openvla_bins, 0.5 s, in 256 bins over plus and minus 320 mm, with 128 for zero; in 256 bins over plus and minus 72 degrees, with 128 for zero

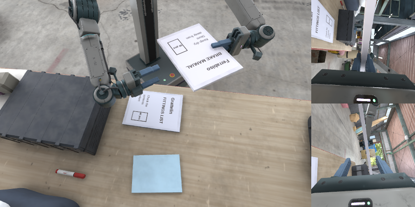R 1 -113 599, 89 -42 18, 0 -39 -92, 70. L 236 -226 625, -97 24 -7, -5 -46 -89, 12. Camera 1433, -5 -46 -89

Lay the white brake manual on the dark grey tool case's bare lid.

128 128 125 125 129 126 162 128 128 128 128 128 128 0
